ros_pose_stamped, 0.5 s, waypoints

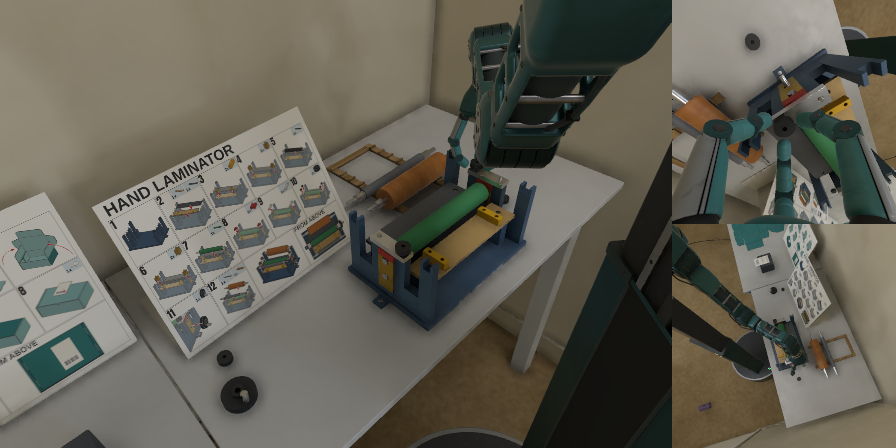R -11 -484 158, 5 14 -99, 40 91 15, 34, tips 0 -25 152, 22 13 153, -22 12 153. Base. Camera 253 296 695, 3 -75 -66, -100 2 -7
pose: {position: {x: -0.0105, y: -0.4835, z: 0.1580}, orientation: {x: 0.204, y: 0.976, z: 0.072, w: 0.012}}
gripper: {position: 0.0337}
thumb: {thumb_x: 0.0000, thumb_y: -0.0252, thumb_z: 0.1524}
index: {index_x: 0.0219, index_y: 0.0126, index_z: 0.1526}
middle: {middle_x: -0.0216, middle_y: 0.0125, middle_z: 0.1526}
base: {forward: 0.0000, left: 0.0000, turn_left: 0.000}

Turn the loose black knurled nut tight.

pose: {position: {x: -0.0107, y: -0.4826, z: 0.1571}, orientation: {x: 0.180, y: 0.981, z: 0.069, w: 0.011}}
gripper: {position: 0.0331}
thumb: {thumb_x: 0.0000, thumb_y: -0.0243, thumb_z: 0.1523}
index: {index_x: 0.0217, index_y: 0.0124, index_z: 0.1526}
middle: {middle_x: -0.0212, middle_y: 0.0126, middle_z: 0.1525}
